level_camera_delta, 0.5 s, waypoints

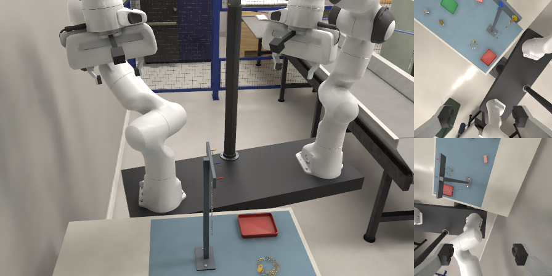R -209 321 846, 11 99 -5, -93 8 -36, 80. L 223 340 937, -10 99 -11, -70 1 71, 80. Camera 898, 0 50 86, 100 0 0

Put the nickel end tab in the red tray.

L469505508492504496500
